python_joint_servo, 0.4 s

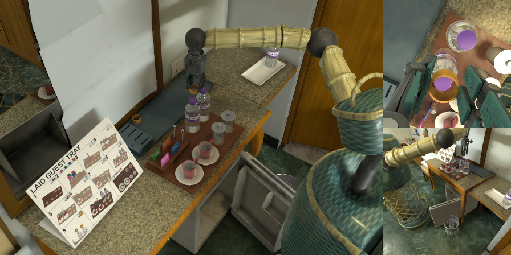R joints 109 33 75 83 106 88 -67, 854 -144 1014, 0 0 -100, -91 -41 0, 40. Torso joints 570. Base. Camera -106 762 2178, 50 -46 -74, -68 -74 0
arm.servo_j([1.898, 0.573, 1.312, 1.446, 1.854, 1.535, -1.162])
arm.gripper.move(0.040)
torso.move(0.570)
base.move(0.000, 0.000, 0.000)

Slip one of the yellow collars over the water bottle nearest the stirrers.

arm.servo_j([1.877, 0.566, 1.300, 1.483, 1.839, 1.498, -1.122])
arm.gripper.move(0.039)
base.move(0.000, 0.000, 0.001)
